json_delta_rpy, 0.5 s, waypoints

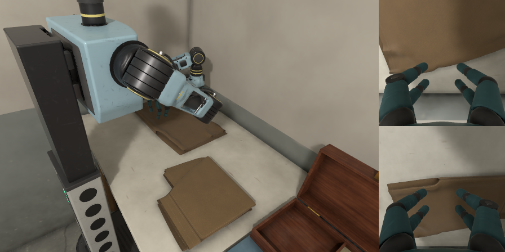R 297 85 118, 0 0 -100, 11 99 0, 53, tips 19 -35 131, 19 34 131, -19 34 131, -19 -34 131. L 511 75 118, 0 0 -100, 11 99 0, 52, tips 18 35 131, 19 -33 131, -19 -34 131, -19 34 131. Base. Camera -184 -674 669, 54 61 -57, 76 -64 4

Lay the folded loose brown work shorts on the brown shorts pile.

{"right": {"position": {"x": 11.4, "y": 7.6, "z": -97.1}, "rotation": {"roll": -0.1, "pitch": 0.0, "yaw": 1.3}, "grip": 0.48, "thumb": {"thumb_x": 0.0, "thumb_y": 0.0, "thumb_z": 0.7}, "index": {"index_x": 0.0, "index_y": 1.0, "index_z": 0.0}, "middle": {"middle_x": 0.0, "middle_y": 1.0, "middle_z": 0.0}, "ring": {"ring_x": 0.0, "ring_y": -1.0, "ring_z": 0.0}}, "left": {"position": {"x": -0.9, "y": 0.5, "z": -98.8}, "rotation": {"roll": -0.4, "pitch": 0.2, "yaw": 1.1}, "grip": 0.48, "thumb": {"thumb_x": 0.0, "thumb_y": 0.0, "thumb_z": 1.0}, "index": {"index_x": 0.0, "index_y": -2.0, "index_z": 0.0}, "middle": {"middle_x": 0.0, "middle_y": -1.0, "middle_z": 0.0}, "ring": {"ring_x": 0.0, "ring_y": 1.0, "ring_z": 0.0}}, "base": {"forward": 0.1, "left": 0.0, "turn_left": 0.0}}
